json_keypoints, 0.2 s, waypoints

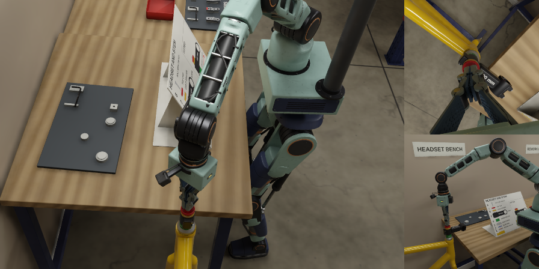R 354 507 198, 0 0 -100, 78 -63 0, 0. Base. Camera 427 1128 1167, -9 -65 -75, -100 5 8
{"arm": {"points": [353.9, 506.9, 317.9, 346.1, 513.2, 197.9, 361.7, 500.7, 197.9]}, "base": [0.0, 0.0, 0.000]}

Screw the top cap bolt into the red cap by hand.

{"arm": {"points": [353.7, 509.0, 315.9, 349.4, 518.0, 196.0, 358.1, 500.0, 195.9]}}
